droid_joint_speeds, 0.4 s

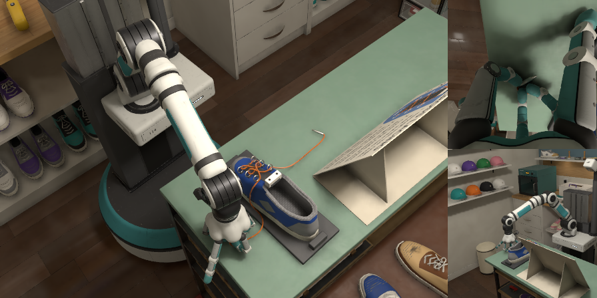R joints 13 30 79 0 71 -52, 653 -141 1, 1 0 -100, 78 62 1, 13, tips 0 -14 132, 108 -35 133, 9 12 132, -9 12 132, -112 -36 130. Torso joints 454. Base. Camera 1087 -420 1114, -48 33 -81, 66 75 -8

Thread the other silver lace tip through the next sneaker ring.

[0.00, 0.01, 0.00, 0.00, -0.01, 0.00, 0.95, 0.000, 0.010, 0.000, 0.003, -0.001, -0.005, -0.008, -0.008, -0.001, 0.007, -0.009, 0.000, 0.000, 0.000, 0.000, 0.000, 0.000, 0.000, 0.000]
